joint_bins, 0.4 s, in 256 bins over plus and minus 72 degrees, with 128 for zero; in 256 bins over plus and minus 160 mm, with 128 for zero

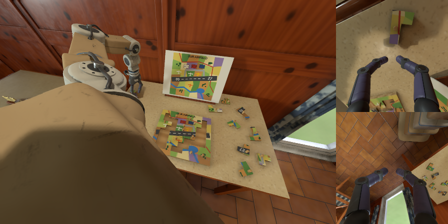R joints 142 50 -121 120 -84 32 64, 320 -341 319, 0 0 -100, 0 100 0, 18, tips 0 -17 146, 0 17 147. L joints 67 92 -90 70 -70 4 -82, 178 693 79, -8 5 -100, 88 47 -4, 17, tips 0 17 146, 0 -17 146. Torso joints 531. Base. Head 59 51. Camera 56 67 614, 32 54 -78, 86 -51 0

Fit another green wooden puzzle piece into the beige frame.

128 128 128 128 128 128 128 36 128 128 128 128 128 128 118 116 123 87 139 143 115 35 128 128 128 128 128 128 128 128 128 128 128 128
